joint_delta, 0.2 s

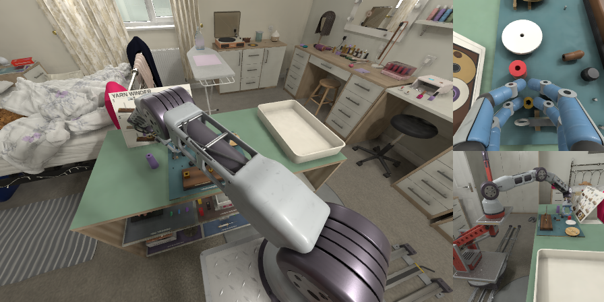R joints -31 74 50 151 -76 43, 909 250 814, 0 -54 -84, -100 0 0, 2, tips 18 -11 145, 18 7 143, -18 15 146, -18 -16 146. Torso joints 450. Base. Head -16 47. Camera 269 168 1420, 65 -18 -74, -27 -96 0

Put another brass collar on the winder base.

R500500500500500500502t500501499i500499499m500489496r500511496 B500500500
